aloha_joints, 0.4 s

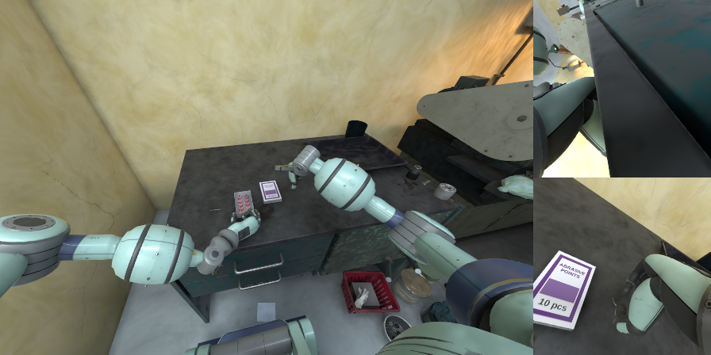R joints 46 34 -45 95 25 -84 51, 632 -228 716, 0 0 -100, 98 -22 0, 9, tips 17 29 106, 18 64 108, 6 43 74, -10 40 66. L joints 73 24 -121 106 -35 -55 37, 548 -27 688, 96 0 -27, 0 100 0, 39, tips 15 -10 124, 15 -82 125, 6 -45 63, -10 -43 56. Torso joints 246. Camera 130 -17 1201, 75 -16 -64, -20 -98 0
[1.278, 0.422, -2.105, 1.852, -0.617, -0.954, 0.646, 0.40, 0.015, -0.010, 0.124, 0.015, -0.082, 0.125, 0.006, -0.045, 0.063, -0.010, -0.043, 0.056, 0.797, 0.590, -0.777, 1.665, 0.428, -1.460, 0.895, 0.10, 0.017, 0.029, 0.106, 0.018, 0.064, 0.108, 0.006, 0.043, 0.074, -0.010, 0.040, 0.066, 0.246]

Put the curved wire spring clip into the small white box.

[1.275, 0.421, -2.105, 1.848, -0.618, -0.954, 0.648, 0.25, 0.018, -0.040, 0.119, 0.017, -0.053, 0.120, 0.006, -0.045, 0.063, -0.010, -0.043, 0.055, 0.799, 0.551, -0.785, 1.626, 0.331, -1.558, 1.080, 0.10, 0.017, 0.029, 0.106, 0.018, 0.064, 0.108, 0.006, 0.043, 0.074, -0.010, 0.040, 0.066, 0.247]
